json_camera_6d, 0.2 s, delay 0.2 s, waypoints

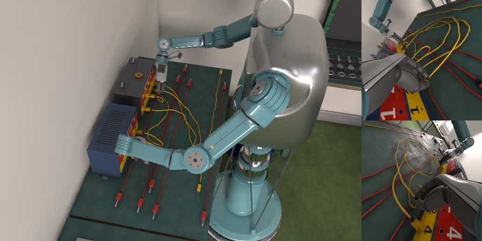R -101 -155 1803, -15 66 74, -8 73 -67, 7, tips 16 36 124, 24 57 125, 7 59 126. L -179 149 1521, -14 65 75, -30 69 -66, 7, tips 15 -34 124, 24 -56 125, 6 -58 125. Base. Camera 2048, 3 -68 -73
{"right": {"position": [-0.101, -0.155, 1.803], "rotation": [0.985, 0.160, 0.059, -0.079, 0.734, -0.674], "gripper": 0.007, "thumb": [0.016, 0.036, 0.124], "index": [0.024, 0.057, 0.125], "middle": [0.007, 0.059, 0.126]}, "left": {"position": [-0.179, 0.149, 1.521], "rotation": [0.945, 0.310, -0.098, -0.296, 0.692, -0.658], "gripper": 0.007, "thumb": [0.015, -0.034, 0.124], "index": [0.024, -0.056, 0.125], "middle": [0.006, -0.058, 0.125]}, "base": [0.000, 0.000, 0.000]}

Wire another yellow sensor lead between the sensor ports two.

{"right": {"position": [-0.111, -0.157, 1.805], "rotation": [0.985, 0.160, 0.059, -0.079, 0.734, -0.675], "gripper": 0.000, "thumb": [0.017, 0.050, 0.120], "index": [0.023, 0.051, 0.123], "middle": [0.006, 0.053, 0.123]}, "left": {"position": [-0.191, 0.146, 1.522], "rotation": [0.950, 0.297, -0.094, -0.282, 0.695, -0.661], "gripper": 0.000, "thumb": [0.016, -0.043, 0.122], "index": [0.023, -0.051, 0.124], "middle": [0.006, -0.053, 0.124]}, "base": [0.000, 0.000, 0.000]}
